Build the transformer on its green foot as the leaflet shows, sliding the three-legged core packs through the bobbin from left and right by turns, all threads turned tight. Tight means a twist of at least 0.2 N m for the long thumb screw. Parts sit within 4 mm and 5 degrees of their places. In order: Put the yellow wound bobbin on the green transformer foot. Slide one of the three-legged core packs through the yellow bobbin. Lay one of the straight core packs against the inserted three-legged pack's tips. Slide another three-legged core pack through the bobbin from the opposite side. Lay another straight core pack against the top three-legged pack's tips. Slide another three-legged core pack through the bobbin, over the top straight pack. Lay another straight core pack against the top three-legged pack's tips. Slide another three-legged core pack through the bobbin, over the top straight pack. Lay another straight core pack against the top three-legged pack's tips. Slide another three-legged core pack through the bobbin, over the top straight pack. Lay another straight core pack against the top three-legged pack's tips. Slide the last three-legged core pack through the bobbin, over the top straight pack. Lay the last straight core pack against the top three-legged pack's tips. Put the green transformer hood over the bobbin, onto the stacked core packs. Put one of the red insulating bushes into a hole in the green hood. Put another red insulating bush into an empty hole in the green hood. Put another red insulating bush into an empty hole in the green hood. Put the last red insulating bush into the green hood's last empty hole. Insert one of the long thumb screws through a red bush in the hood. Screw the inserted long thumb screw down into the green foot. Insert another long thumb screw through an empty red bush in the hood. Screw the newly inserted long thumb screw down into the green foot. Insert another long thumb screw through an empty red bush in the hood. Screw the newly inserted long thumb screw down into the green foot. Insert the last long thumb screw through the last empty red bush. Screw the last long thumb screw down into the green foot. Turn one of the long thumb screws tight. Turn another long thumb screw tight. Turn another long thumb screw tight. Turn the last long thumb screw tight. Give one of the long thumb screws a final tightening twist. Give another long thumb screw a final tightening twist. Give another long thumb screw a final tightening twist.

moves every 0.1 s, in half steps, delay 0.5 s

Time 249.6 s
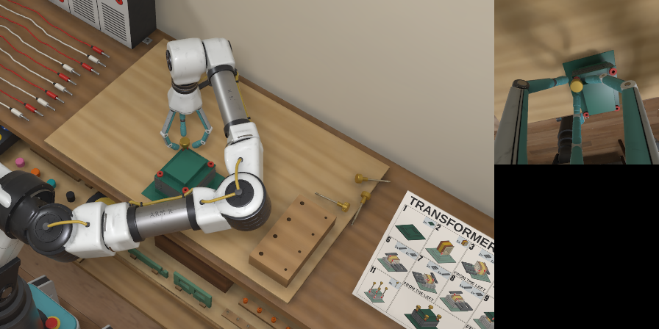C554 R482856527499600500538500407037t500476699i522513700m479513700e514801446

R496498499500350500500t500504500i497498500m503498500e504518501
R498498501500350500500t500509500i492495500m507496500
R496496499502350499500t500506500i495497500m504497500e502510499
R496496499502350499500t500506500i495497500m504497500
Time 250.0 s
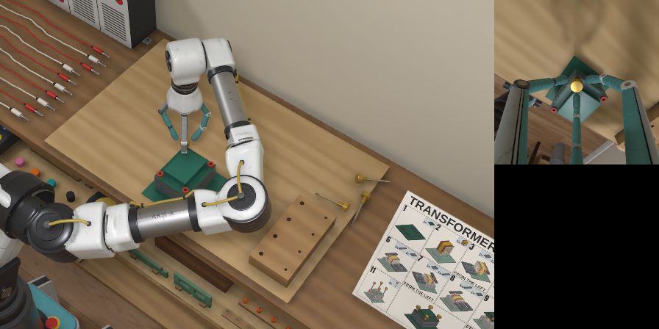C554 R482856527500600500596500471038t500474700i522513700m478513700e514803447

R497496499500358500500t500503499i498499499m502499499
R497498499500400500500t500509497i490494497m510495497
Rt500514495i483489493m518491493
R498498501t500516494i479487491m521489492
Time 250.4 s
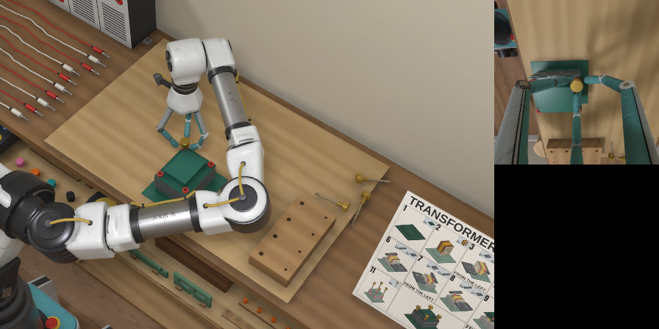C554 R482856527500600500582501557026t500481700i517510700m483510700e515806448

hold
Rm520490492
R498498501500508500500
R498498501499548498500m520491492
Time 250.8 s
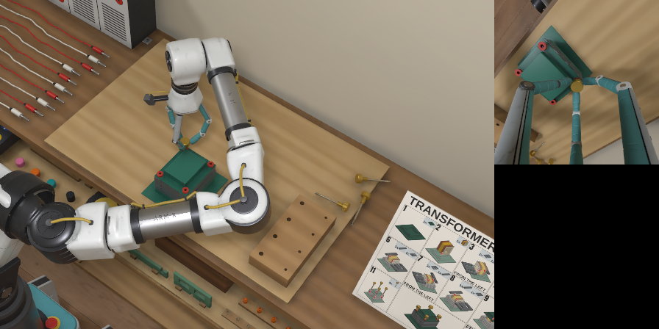C554 R482856527499600500522500598020t500484699i514509699m485508699e515808448

R498498501499596498500e498488494
R496496501500632500500
R496496501500646500500
R498498501500650500500e498490494
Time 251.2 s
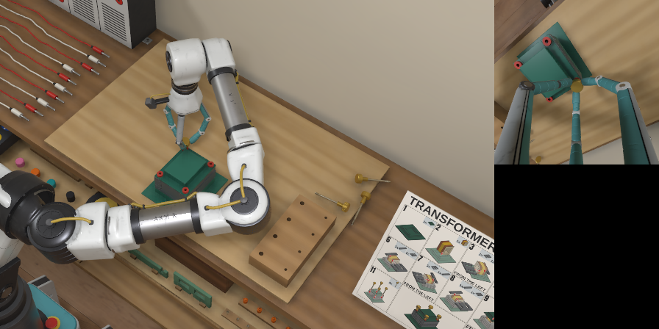C554 R482856527499600500519500598019t500485699i514508699m486507699e515808448

R498496501500650500500i478490492m518489493
R498496501500650500500
R498498501500650500500e497488492
R498498501500650500500
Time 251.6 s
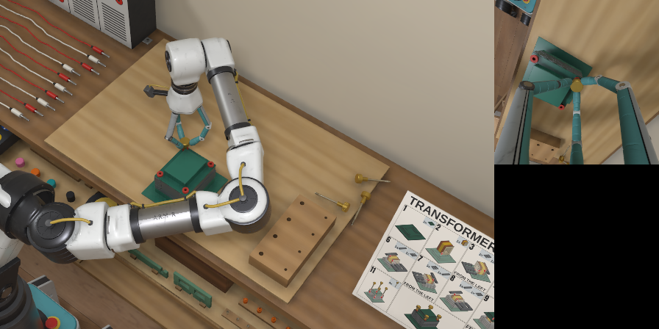C554 R482856527500600500576500565019t500485699i515507699m487508699e515806448

R497496499499650498500
R497498499500650500500e497486491
R497498499500650500500
R497496499500650500500i479490491m520490492
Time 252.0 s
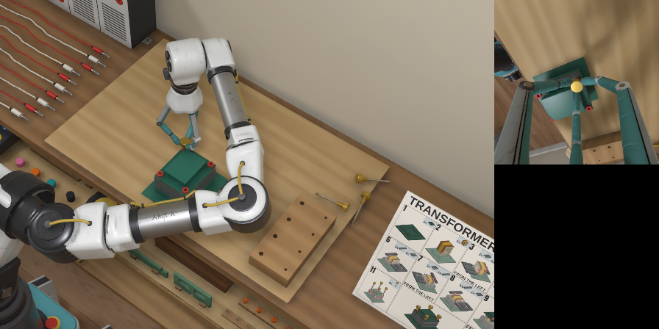C554 R482856527499600500598501482019t500484699i514508699m486508699e514804447

R497498499500648500500e497488492
R497498499498648501500
R497496499500650500500
R497496499500650500500
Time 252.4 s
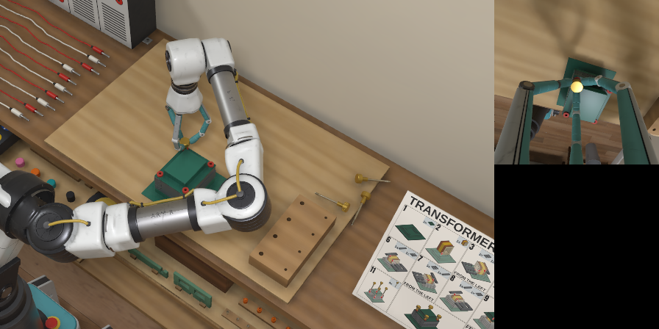C554 R482856528500600500547500412019t500485699i514508699m486508699e514801446

R497496499500650500500
R497498499498650501500
R496498499498650501500
R496496499498650501500e491472491
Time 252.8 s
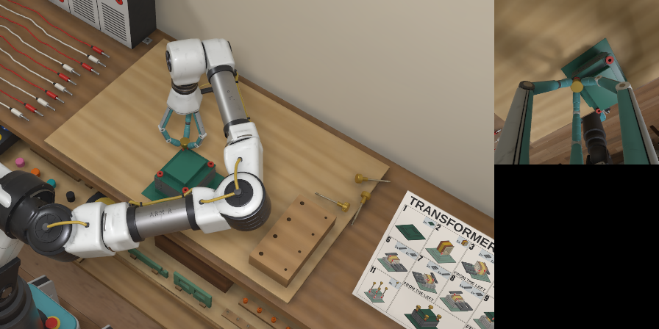C554 R482856528500600500461500408019t500485699i514508699m486508699e513798445

R496496499499650498500
R496496499499650498500
R496498499500632500500t500511497i483492494m515492494e492482496
R496496499500550500500t500504499i494497498m505497498
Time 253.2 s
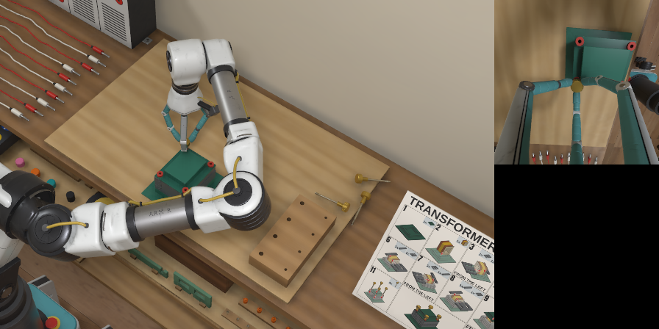C554 R483857528499600500404499473019t500485699i514508699m486508699e513797445

R496496499500456500500t500499500i500501500m499500500
R496498501500386500500i501501500m499501500
R498498501500358500500t500499500i502501500m500502500e510524499
R498498501502352499500t500499500i503501500m499502500
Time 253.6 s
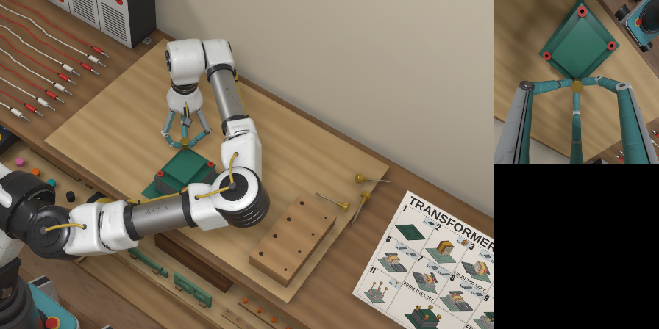C554 R482857527500600500418500557019t500485699i514508699m486508699e511792444

R497498499500350500500t500495500i505502500m495503500
R497498499500350500500t500493500i505502500m495503500e507520502
R498498501500350500500i504502500
R498496501502350499500
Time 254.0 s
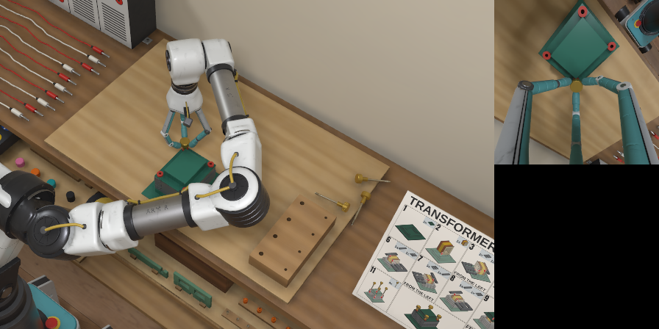C554 R482856528500600500401500517024t500482699i516510699m484509699e512793444

R497496499502350499500m499501500e505518503
R498498501502350499500
R496498499500350500500
R496498499500350500500e504516501
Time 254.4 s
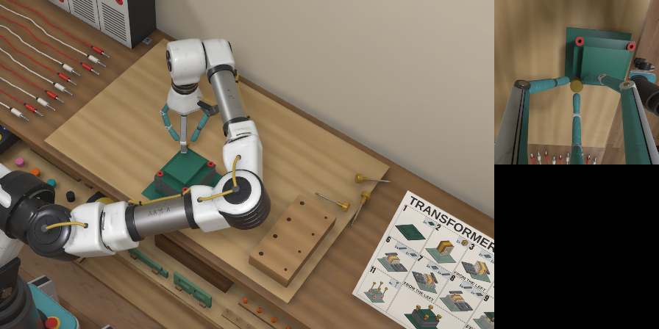C554 R482857527499600500425499433036t500475699i521512699m479512699e512796445

R498498501500350500500
R498496501502350499500
R498498501502350499500
R497498499500350500500e504518501
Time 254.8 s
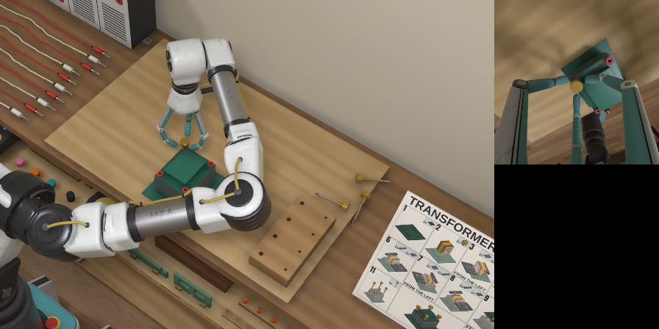C554 R482856528500600500506500400038t500475699i522512699m478513699e513800446

R497498499500352500500
R496498499500352500500
R496498501500350500500t500502500i498499500m502499500e503514503
R498498501500350500500t500508500i493496500m507496500
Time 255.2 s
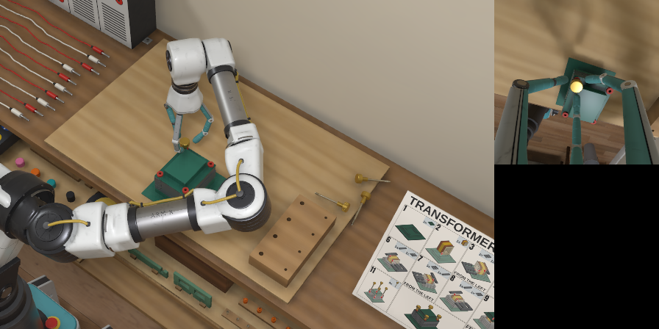C554 R482856528500600500582500442038t500475699i522512699m478513699e514802447

R498496501502350499500t500501500i498499500m501499500
R497496499502350499500t500505499i493496498m507496498
R497498499500358500500t500502500i498499500m501499500e503514501
R497498499500400500500t500504501i497498501m503498501
